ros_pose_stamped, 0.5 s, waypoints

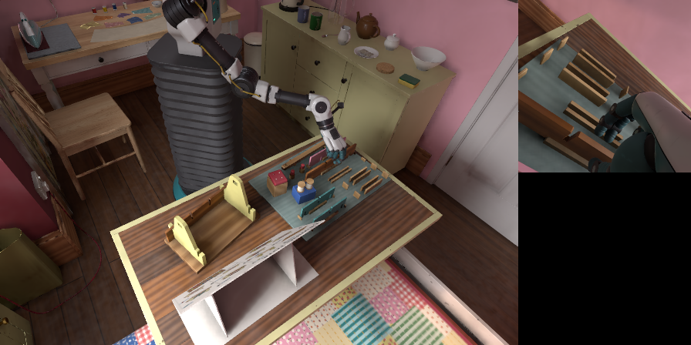R 624 -272 72, 0 -1 -100, 77 -64 0, 26, tips 15 26 124, 24 67 126, 6 67 126, -10 40 66, -22 39 59. Base. Camera 505 -1224 966, -13 66 -74, 98 22 3
pose: {position: {x: 0.6244, y: -0.2723, z: 0.0723}, orientation: {x: 0.904, y: 0.427, z: -0.002, w: 0.003}}
gripper: {position: 0.0258}
thumb: {thumb_x: 0.0148, thumb_y: 0.0263, thumb_z: 0.1241}
index: {index_x: 0.0238, index_y: 0.0669, index_z: 0.1256}
middle: {middle_x: 0.0065, middle_y: 0.0674, middle_z: 0.1258}
ring: {ring_x: -0.0097, ring_y: 0.0400, ring_z: 0.0656}
little: {little_x: -0.0215, little_y: 0.0391, little_z: 0.0595}
base: {forward: 0.0000, left: 0.0000, turn_left: 0.000}

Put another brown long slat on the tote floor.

pose: {position: {x: 0.6246, y: -0.2721, z: 0.0581}, orientation: {x: 0.904, y: 0.427, z: -0.001, w: 0.004}}
gripper: {position: 0.0257}
thumb: {thumb_x: 0.0148, thumb_y: 0.0260, thumb_z: 0.1243}
index: {index_x: 0.0231, index_y: 0.0670, index_z: 0.1256}
middle: {middle_x: 0.0060, middle_y: 0.0669, middle_z: 0.1254}
little: {little_x: -0.0211, little_y: 0.0392, little_z: 0.0595}
base: {forward: 0.0001, left: 0.0001, turn_left: 0.000}
